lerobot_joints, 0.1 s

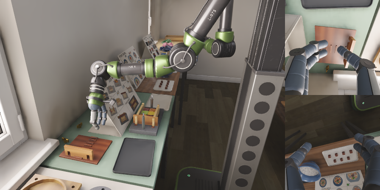R joints 63 -15 118 -24 -71 -142, 196 -540 1013, 0 0 -100, 16 99 0, 92, tips 0 -55 145, 12 54 147, -12 54 147. L joints 7 21 64 -40 -81 -93, 580 356 936, -1 -1 -100, 0 100 -1, 20, tips 0 19 146, 12 -18 147, -12 -18 147. Torso joints 826. Base. Camera 198 1061 1428, 23 -88 -41, -97 -25 0
{"right_j1.pos": 63.2, "right_j2.pos": -15.3, "right_j3.pos": 118.4, "right_j4.pos": -23.6, "right_j5.pos": -70.7, "right_j6.pos": -142.3, "right_grip.pos": 73, "right_thumb_x.pos": 0.0, "right_thumb_y.pos": -55.2, "right_thumb_z.pos": 145.5, "right_index_x.pos": 11.5, "right_index_y.pos": 53.8, "right_index_z.pos": 146.8, "right_middle_x.pos": -11.5, "right_middle_y.pos": 53.7, "right_middle_z.pos": 146.9, "left_j1.pos": 7.5, "left_j2.pos": 20.8, "left_j3.pos": 63.7, "left_j4.pos": -39.9, "left_j5.pos": -81.5, "left_j6.pos": -92.7, "left_grip.pos": 16, "left_thumb_x.pos": 0.0, "left_thumb_y.pos": 19.1, "left_thumb_z.pos": 145.6, "left_index_x.pos": 11.5, "left_index_y.pos": -18.1, "left_index_z.pos": 146.6, "left_middle_x.pos": -11.5, "left_middle_y.pos": -18.1, "left_middle_z.pos": 147.1, "t1.pos": 825.5, "forward.pos": 0.0, "left.pos": 0.0, "turn_left.pos": 0.0}

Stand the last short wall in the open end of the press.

{"right_j1.pos": 63.2, "right_j2.pos": -15.3, "right_j3.pos": 118.4, "right_j4.pos": -23.6, "right_j5.pos": -70.6, "right_j6.pos": -142.4, "right_grip.pos": 73, "right_thumb_x.pos": 0.0, "right_thumb_y.pos": -55.0, "right_thumb_z.pos": 145.4, "right_index_x.pos": 11.5, "right_index_y.pos": 54.2, "right_index_z.pos": 146.7, "right_middle_x.pos": -11.5, "right_middle_y.pos": 54.1, "right_middle_z.pos": 146.9, "left_j1.pos": 12.9, "left_j2.pos": 32.0, "left_j3.pos": 44.6, "left_j4.pos": -41.5, "left_j5.pos": -70.9, "left_j6.pos": -91.2, "left_grip.pos": 16, "left_thumb_x.pos": 0.0, "left_thumb_y.pos": 18.3, "left_thumb_z.pos": 145.6, "left_index_x.pos": 11.5, "left_index_y.pos": -18.2, "left_index_z.pos": 146.7, "left_middle_x.pos": -11.5, "left_middle_y.pos": -17.2, "left_middle_z.pos": 146.2, "t1.pos": 825.5, "forward.pos": 0.0, "left.pos": 0.0, "turn_left.pos": 0.0}
